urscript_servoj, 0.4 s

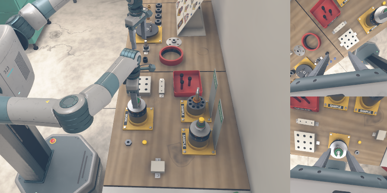R joints 100 15 -101 86 -80 82 -110, 638 -14 157, 0 0 -100, 0 -100 0, 64. L joints 113 45 -107 93 -74 89 15, 638 305 251, 0 0 -100, -51 -86 0, 80. Torso joints 727. Base. Camera 783 -798 1094, -8 65 -76, 100 5 -6
servoj([1.7372, 0.2615, -1.7543, 1.5074, -1.4017, 1.4397, -1.9166]) # right
rq_move(127) # right
servoj([1.9773, 0.7867, -1.8753, 1.6227, -1.2931, 1.5455, 0.2554]) # left
rq_move(95) # left
set_torso([0.727])
set_base([0.000, 0.000, 0.0000])

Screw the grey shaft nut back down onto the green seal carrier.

servoj([1.8056, 0.3250, -1.7147, 1.5608, -1.3564, 1.5022, -1.9243]) # right
rq_move(163) # right
servoj([1.9773, 0.7851, -1.8751, 1.6220, -1.2923, 1.5458, 0.2563]) # left
set_base([0.000, 0.000, -0.0001])
